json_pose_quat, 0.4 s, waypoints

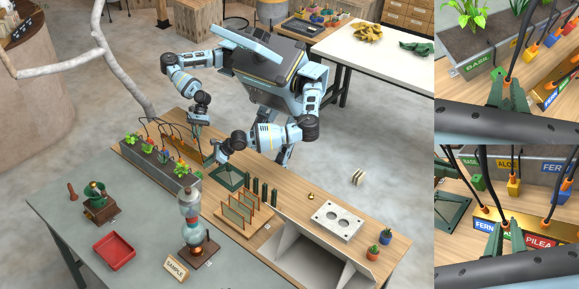R 560 -108 85, 69 28 -66, 38 -93 0, 14. L 677 55 96, 43 -61 -67, -81 -58 0, 14. Base. Camera 1712 1013 1445, -57 -49 -66, -62 79 -5
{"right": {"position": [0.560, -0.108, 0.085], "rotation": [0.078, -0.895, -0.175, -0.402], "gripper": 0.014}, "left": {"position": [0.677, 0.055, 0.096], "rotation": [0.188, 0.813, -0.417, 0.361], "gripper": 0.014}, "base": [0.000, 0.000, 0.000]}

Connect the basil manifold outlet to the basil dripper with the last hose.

{"right": {"position": [0.592, -0.107, 0.077], "rotation": [0.078, -0.894, -0.175, -0.406], "gripper": 0.000}, "left": {"position": [0.704, 0.038, 0.090], "rotation": [0.188, 0.813, -0.416, 0.362], "gripper": 0.000}}
